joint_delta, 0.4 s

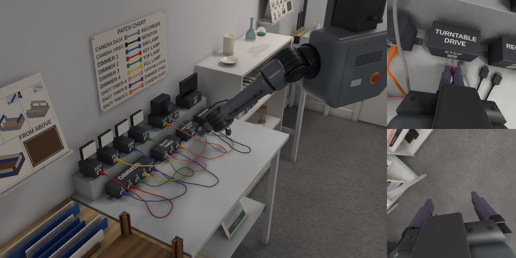R joints 83 69 -102 88 -71 -2 109, 449 -490 176, 0 0 -100, 0 -100 0, 94. L joints 28 42 -62 85 -6 -62 96, 560 322 37, 57 33 -76, 50 -86 0, 10. Torso joints 538. Base. Camera -1008 1194 1126, 76 -40 -51, -47 -88 0

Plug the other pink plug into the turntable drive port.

L514499484478522515488490 B500500500
